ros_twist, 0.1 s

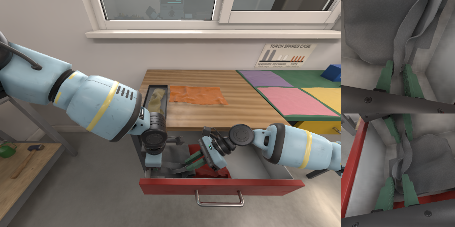R 447 -71 707, -19 76 -63, 98 14 -13, 17. L 458 58 691, -1 6 -100, -100 1 1, 21. Base. Head 0 42. Camera 247 0 1147, 74 0 -67, 0 -100 0

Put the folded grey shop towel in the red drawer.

right_twist: {linear: {x: -0.012, y: -0.001, z: -0.001}, angular: {x: 0.00, y: 0.00, z: 0.00}}
right_gripper: {position: 0.022}
left_twist: {linear: {x: -0.020, y: 0.001, z: -0.002}, angular: {x: 0.00, y: 0.13, z: 0.01}}
left_gripper: {position: 0.026}
cmd_vel: {linear: {x: 0.000, y: 0.000}, angular: {z: 0.00}}
head: {pan: 0.00, tilt: 0.00}
